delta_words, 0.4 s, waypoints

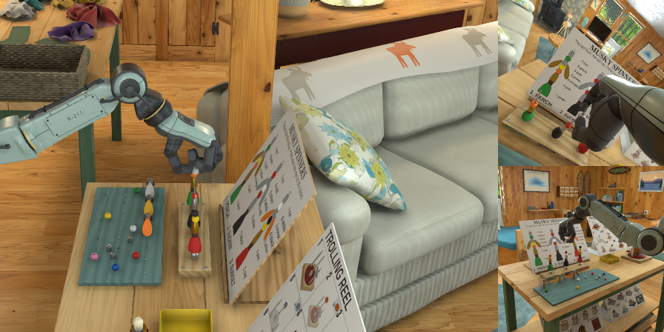R -74 812 1540, 8 100 1, 99 -8 7, 3, tips 22 39 128, 24 69 131, 8 52 82, -13 50 72. Camera 1865, 2 45 89, 100 -5 0

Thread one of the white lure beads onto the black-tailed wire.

R down 41 close 2t500501500i500499500m500500500r500500500
